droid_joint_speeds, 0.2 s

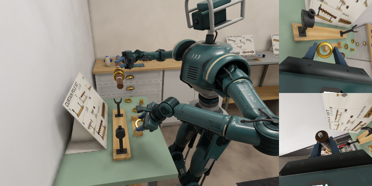R joints 36 70 -34 127 -115 18 110, 494 -171 315, 73 68 -8, -13 2 -99, 27. L joints 47 77 -58 129 -101 41 36, 420 193 141, 45 -57 -69, -35 -82 45, 53. Torso joints 477. Base. Camera 518 833 605, -14 -89 -43, -99 16 -1

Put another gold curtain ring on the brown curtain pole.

[-0.01, 0.00, 0.01, 0.01, -0.02, 0.00, 0.02, 1.00, -0.32, 0.20, 0.42, -0.43, 2.07, -0.58, -2.02, 0.61, -0.002, 0.000, 0.000, 0.00]
